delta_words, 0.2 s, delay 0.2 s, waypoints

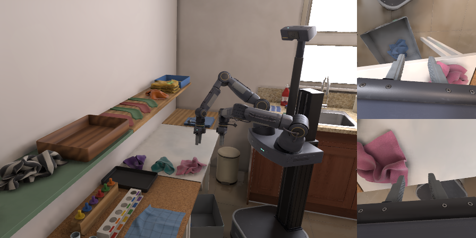R 157 799 1767, -6 98 -16, 43 17 88, 45. L 328 798 1757, -6 97 -25, -34 -26 -90, 45. Base. Camera 1670, 0 33 94, 100 -1 0

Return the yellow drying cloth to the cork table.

R away 1 tipaway 0 L away 1 B485396567
